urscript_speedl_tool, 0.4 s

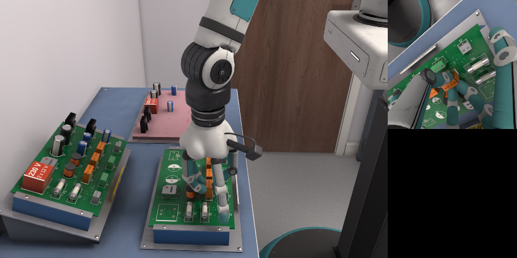R 24 457 556, 1 100 0, -100 1 6, 10, tips 0 -13 146, 89 -29 145, 8 10 146, -8 11 146, -98 -31 142. Base. Camera 516, -1 51 86, 100 1 0

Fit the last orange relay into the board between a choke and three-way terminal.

speedl(in_tool([0.001, 0.000, 0.010, 0.00, 0.00, 0.00]), a=5)
rq_move(255)
set_thumb([0.000, 0.000, 0.000])
set_index([0.000, 0.000, 0.000])
set_middle([0.000, 0.000, 0.000])
set_ring([0.000, 0.000, 0.000])
set_little([0.000, 0.000, 0.000])
set_base([0.000, 0.000, 0.000])
